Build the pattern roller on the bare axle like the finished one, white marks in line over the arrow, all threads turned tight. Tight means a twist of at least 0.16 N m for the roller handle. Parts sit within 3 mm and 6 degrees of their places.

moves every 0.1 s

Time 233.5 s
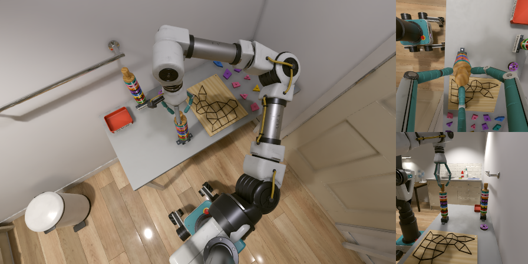C569 R482664333500600501478500598045t500471700i525514699m475514699e564620348

R500499499500427500500e504500499
R500499499501428500500
R500499498500432500500e501504501
R500499498500451500500
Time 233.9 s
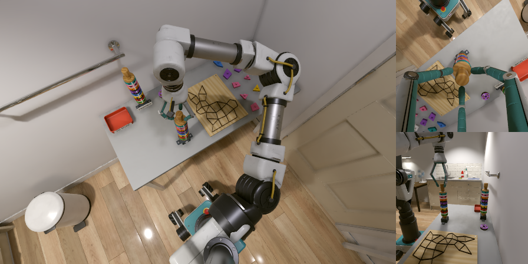C569 R482664333499600500413499550045t500471700i525514699m475514699e565620348

R500499499500473499500
hold
hold
hold
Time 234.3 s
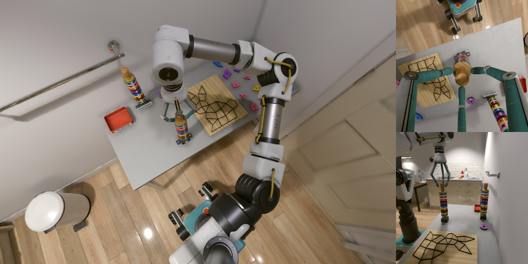C569 R482665333500600500404500528045t500471700i525514699m475514699e564621348

hold
Rt500506500i496498500m505498500
Rt500512500i491495500m510495500
Ri490495500m510494500
Ri496498500m504498500
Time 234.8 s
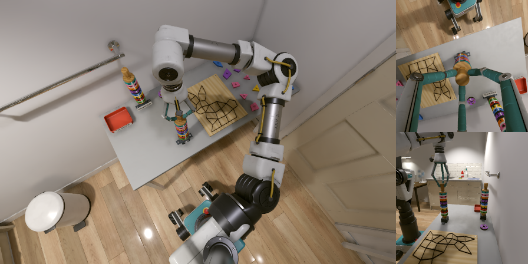C569 R482664333500600500404500528026t500482700i518510699m483510699e564621348

Rm501499500
Rt500510496i490494496m510494496
Rt500517494i480488492m520488492
Rt500522492i474485489m526485489
R499499498500507500500
R499498498500520500500
R499498498500538500500
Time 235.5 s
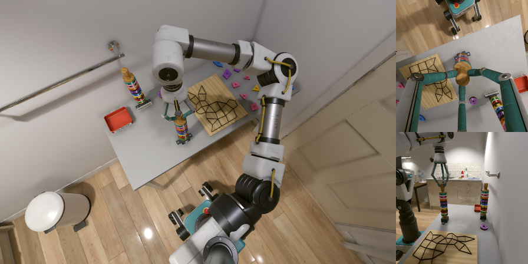C569 R482665333500600500406500535024t500483699i517510699m485509699e564621348

R499498498500554501500e506493496
R499499498500565501500
R499499498500570501500
R499499499500572500500e506491495
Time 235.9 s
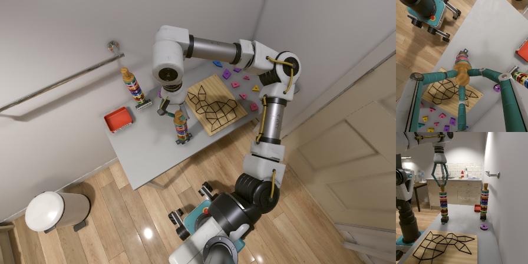C569 R481665333500600500449500586024t500483699i517509699m485509699e565619348

R499498499500573500500
R499498499500573500500
R499499499500573500500e507492495
R499499499500573500500
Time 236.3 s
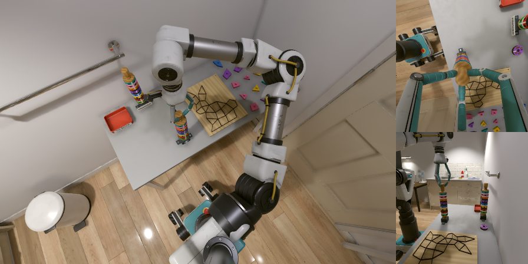C569 R482665333500600500529500596024t500483699i517509699m485509699e566615346

R499498499501573500500
R500498500501573500500e507490494
R500499500501573500500
R500499499500573501500
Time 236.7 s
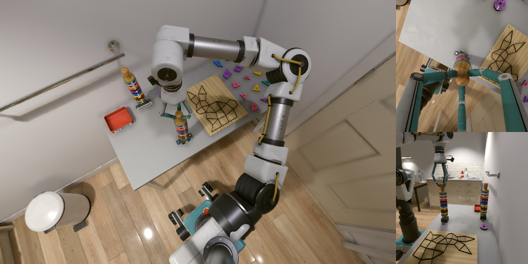C569 R482665333500600500591500542024t500483699i516509699m484509699e567611344

R500499499500573501500e507490493
R501499499500573500500
R501498499500573500500
R501499499500573500500e505488492
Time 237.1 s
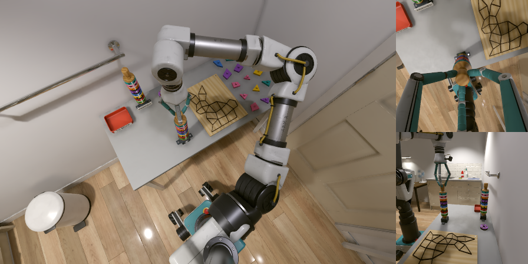C569 R482665333500600500592500461024t500483699i517509699m484509699e569608342

R501499499500573500500
R501499498500573500500
R501499498500573500500e504489492
R501499498500573500500e502495496
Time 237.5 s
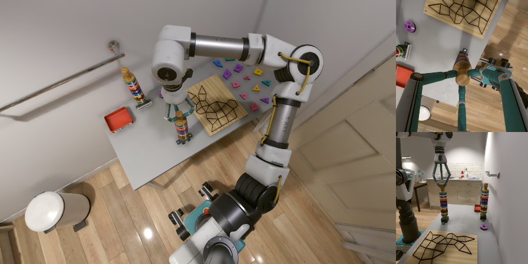C569 R482665333500600500532500405024t500483699i517509699m484509699e570604339

R501499498500573500500
R500499498500573500500t500520493i476485490m525487490e501500500
R500499498500573500500e500502501
R500499497500573500500
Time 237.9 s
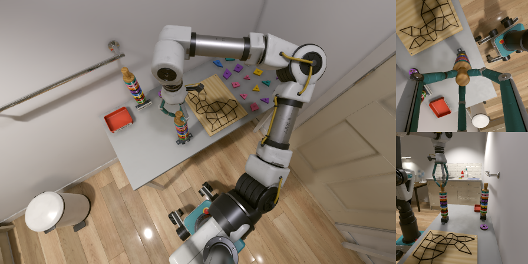C569 R482665334500600500451500413024t500483699i517509699m485509699e570602338

R500499498500573500500
R500498497500560500500
R500499497500538500500
hold
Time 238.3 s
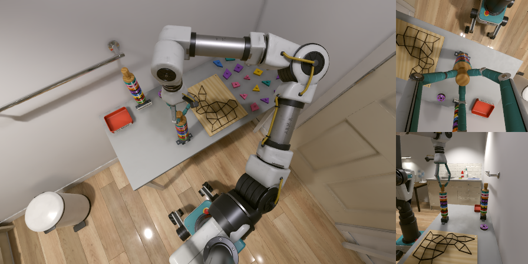C569 R482665333500600500406500466024t500483699i517509699m485509699e570600336

hold
hold
hold
R499498498500498500500t500515495i481489493m519490493
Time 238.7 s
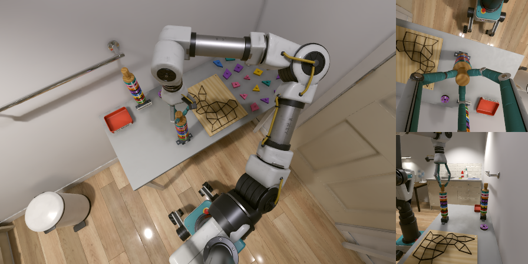C569 R482665333500600500404500470024t500483699i517509699m485509699e570600336

R499498498500494500500t500505499i493496498m507496498
R499499498500482500500t500499500i501500500m499500500
R499499498500469500500t500499500i501501500m499501500e501507505
R500499498500451500500t500499500i502501500m499502500
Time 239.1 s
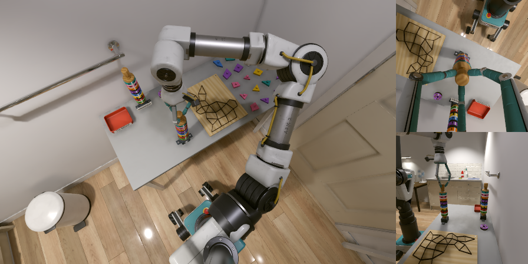C569 R481665333500600500413500450028t500480700i518511699m482510699e570601337

R500499498500437500500t500499500i502501500m499502500
R500499498500428500500t500494500i505502500m496503500e500517510
R499499499500424500500t500490499i506503500m494504500
R500499499501423500500t500492500e499513507
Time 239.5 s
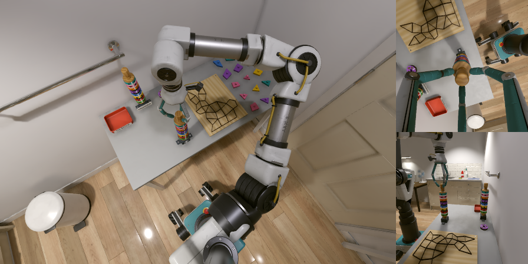C569 R482665333500600500477500403042t500472699i524513699m477513699e569605340

R500499498501423500500t500497500
R500499498501423500500
R500499499500423500500e498515508
R500499499500423499500
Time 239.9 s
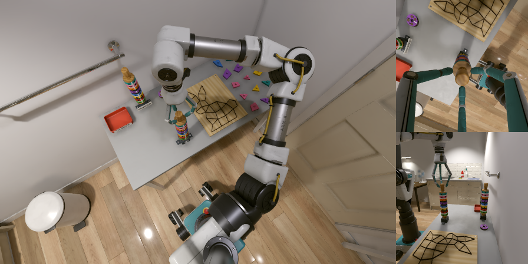C569 R482665333500600500561500421045t500471699i525514699m476514699e568610342

R500499499500423499500
R500498498501423500500e498514507
R500499498500423500500
R500499498500423500500e499511505
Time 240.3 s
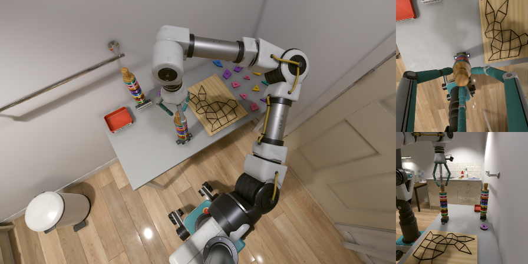C569 R482665333500600500600500497045t500471699i525514699m476514699e567614345

R500499498500423500500
R499498499500423500500
R500499498500423500500e498512505
R500499499500422500500
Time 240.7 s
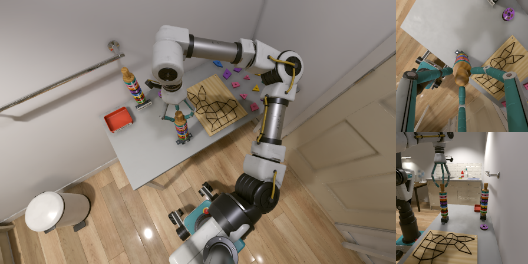C569 R482665333500600500565500576045t500471699i525514699m476514699e566617347

R500499498501422500500
R500499498500423500500e498513505
R500499498500427500500
R500499498500448500500
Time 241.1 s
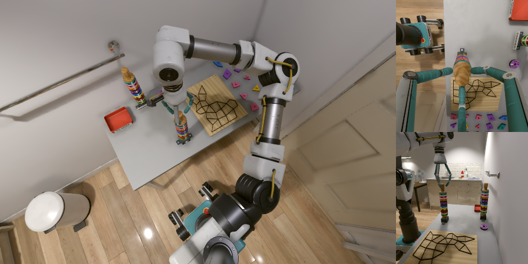C569 R482665333500600500484500599045t500471699i525514699m476514699e565621348

R499498499500471500500
hold
hold
R500499498
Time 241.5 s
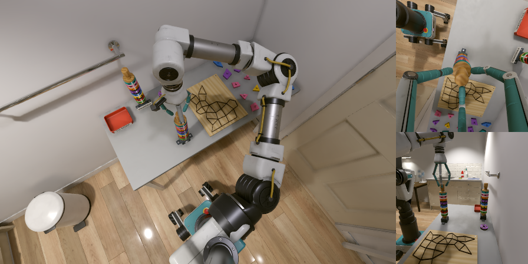C569 R482665333500600500469500595045t500471699i525514699m476514699e564622348

hold
Rt500505500i496498500m505497500
Rt500511500i491495500m510494500
Rt500512500i490495500m510494500
Rt500504499i495497499m505497498
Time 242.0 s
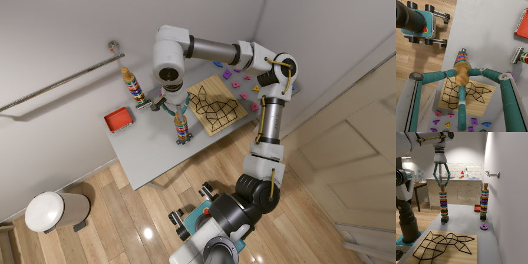C569 R482665333500600500469500595027t500481700i518510699m483510700e564622348

Rt500513495i483490493m518489492
Rt500523490i470483486m531482485
Rt500529488i464479482m537478481
Rt500529488i464479482m537478481
Ri463478481
hold
Rm537477480
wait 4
R499497499
hold
hold
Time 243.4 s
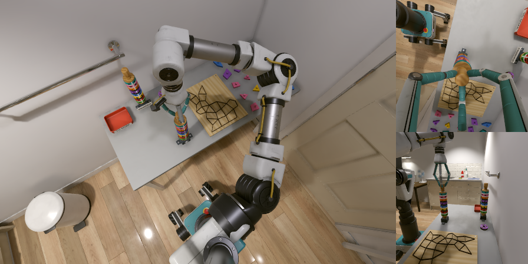C569 R482665333500600500469500595023t500482698i515509698m485509698e564622348

R500497498501514500500t500531487i461476479m540475478
R500497498501529500500e504494497
R500497498501546500500
R500497498500556500500
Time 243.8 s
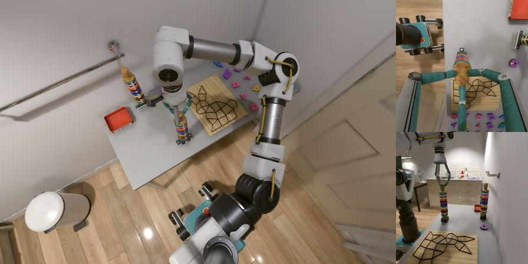C569 R482665333500600501503499600023t500482698i516509698m485509698e564620348

R500497498500563500500e506492496
R500497499500566500500
R500497498500567500500
R500497499500567501500e506494496
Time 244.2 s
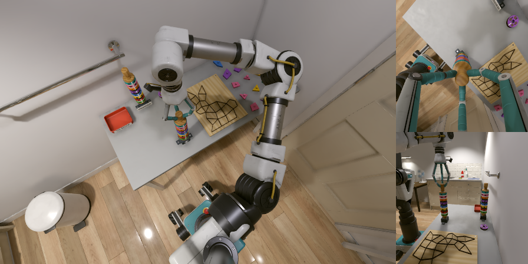C569 R482665333501600500570499571023t500482698i516509698m485509698e565618347

R500497499500567501500
R500497499501567501500e507492495
R500497498500567500500
R500497499500567500500e506490494
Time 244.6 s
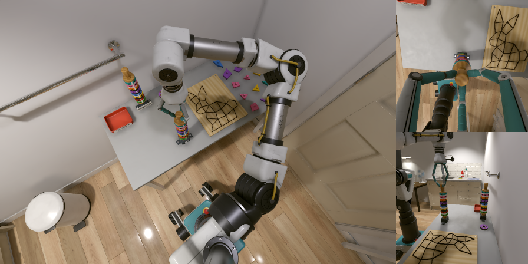C569 R482665333500600500600500502023t500482698i516509698m485509698e567615345

R500497499500567500500
R500497499501567500500
R500497498501567500500e505490494
R500497499501565500500i460477478m539474478
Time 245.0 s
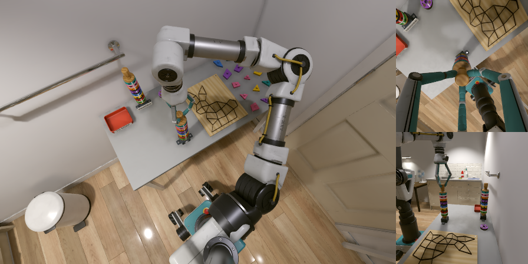C569 R482665333500600500573500432023t500482698i516509698m485509698e568611343

R500497499500553500500
R500497499500540500500
R500497499500530501500
R500497498501526500500
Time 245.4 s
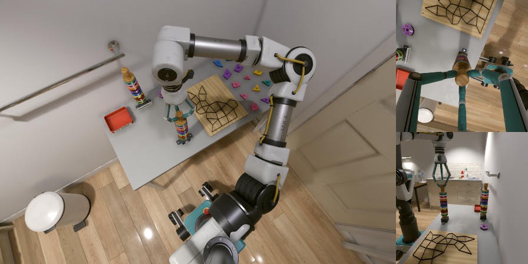C569 R482665333500600500534500406023t500482698i515509698m485509698e569609342

R500497498501524500500e504495497
R500497498500524500500
R500497499500524500500
R500497499500524500500
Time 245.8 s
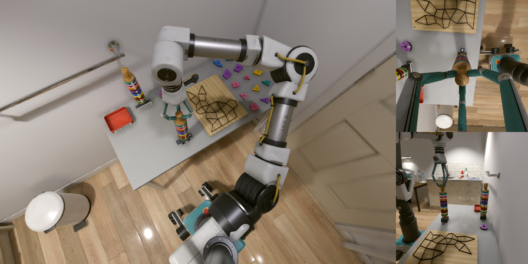C569 R482665333500600500506500400023t500482698i516509698m485510698e569607341

R500497499501524500500
R501497498501524500500i460476478m538472478
R501497498501524500500
R501497499500523500500i458478478m536471479
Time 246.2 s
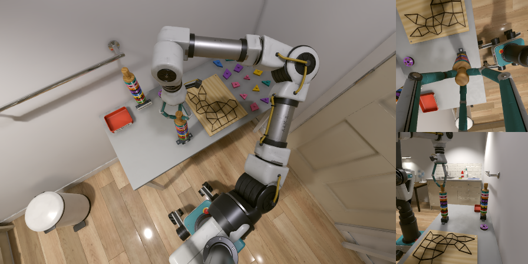C569 R482665333500600500479500402023t500482698i518506698m487511698e569606341

R501497499500519500500e503496497
R502497499500514500500i456481478m533469479
R502497498500511500500
R502497498500509500500i455482477m532467479
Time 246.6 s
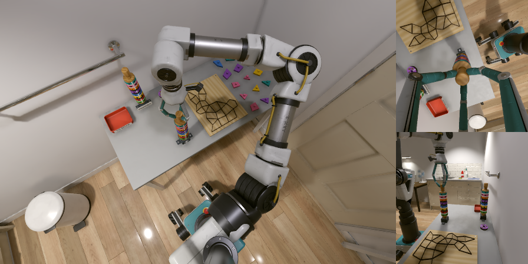C569 R482665334500600500463500407023t500482698i518506698m488512698e570605340

R502497498500509500500
R501499498500498500500
Rt500531488i454483477m531466479
hold
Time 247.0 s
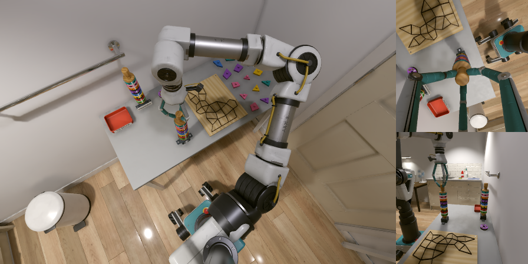C569 R482665334500600500463500407023t500482698i517507698m487511698e570605340

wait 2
Rt500519493i471489488m522482489
Rt500503499i495498499m504496499
Rt500499500i501500500m499500500
Rt500499500i501501500m499500500
Rt500498500i501501500m499500500
Rt500498500i501501500m499500500
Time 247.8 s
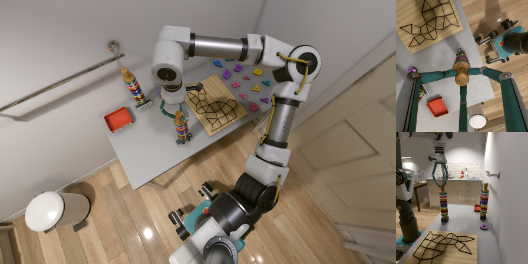C569 R482665334500600500464500407029t500479698i520508699m485513699e570605340

Rt500492500i506504500m491503500
Rt500486501i511508501m483506500
Rt500482501i514511500m481508500
Rt500488501i511508500
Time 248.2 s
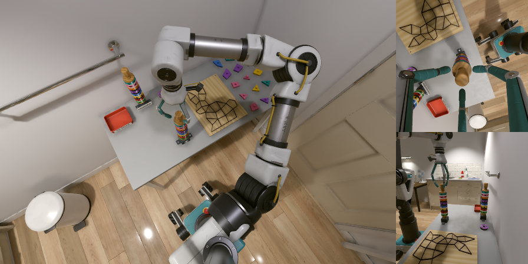C569 R482665334500600500464500407063t500462699i532518699m467520699e569605340

Ri506505500m495503500
hold
R499497499t500499500
R499493499
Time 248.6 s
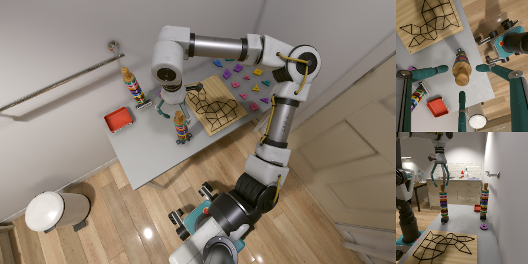C569 R481665334500600500464500407070t500459699i536520699m464521699e569605340

R499485498
R500472498
R500459498
R500446498e495482490
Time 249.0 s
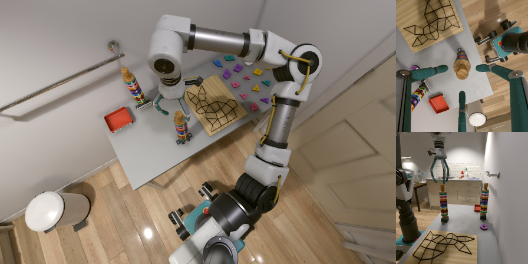C569 R481656334500600500464500407070t500459699i536521699m464521699e568603339

R500441498e493479488
R500445498e493480488
R500458498
R500475498
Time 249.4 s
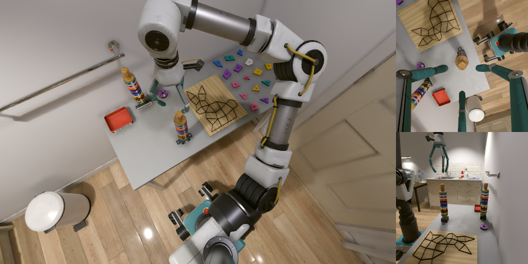C569 R481639334500600500464500407070t500459699i536521699m464521699e566596335

hold
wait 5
R499500498
hold
hold
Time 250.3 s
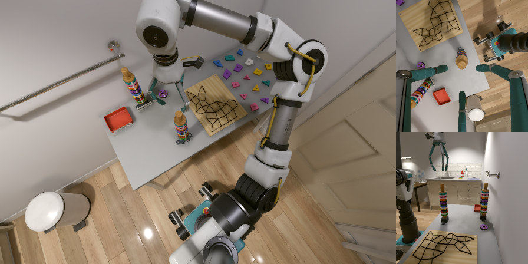C569 R481638333500600500464500407070t500459699i536521699m464521699e565595334

R500500499
hold
hold
R500499498
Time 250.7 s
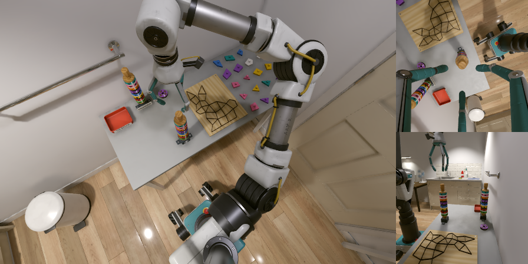C569 R481638334500600500464500407070t500459699i536521699m464521699e565595334

hold
hold
hold
hold
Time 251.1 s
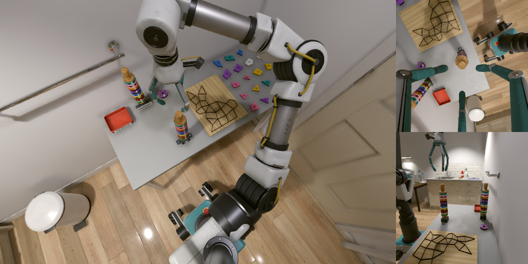C569 R481638333500600500464500407070t500459699i536521699m464521699e565595334

done
